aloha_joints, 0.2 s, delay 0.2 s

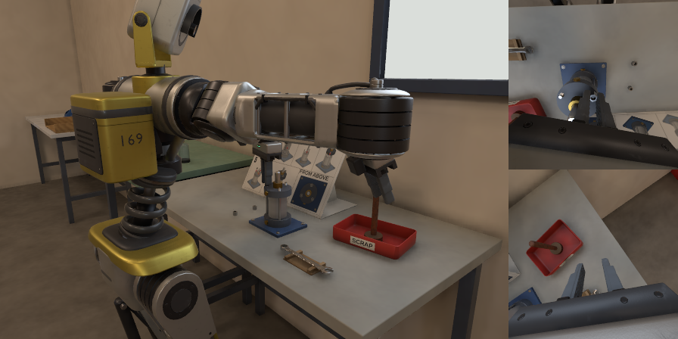R joints 56 93 -58 135 -114 79 72, 361 -378 199, 37 -18 -91, -45 -89 0, 32. L joints 86 18 -94 103 -95 86 -115, 384 13 144, 0 0 -100, 34 94 0, 12. Torso joints 463. Base. Camera -364 -765 473, 64 72 -26, 74 -67 -2
[1.497, 0.321, -1.635, 1.793, -1.657, 1.498, -2.008, 0.11, 0.974, 1.616, -1.018, 2.350, -1.982, 1.376, 1.256, 0.30, 0.463, 0.000, 0.000, 0.000]

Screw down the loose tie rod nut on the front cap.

[1.506, 0.318, -1.642, 1.788, -1.647, 1.494, -2.407, 0.25, 0.974, 1.615, -1.018, 2.351, -1.982, 1.376, 1.257, 0.30, 0.463, 0.000, 0.000, 0.000]
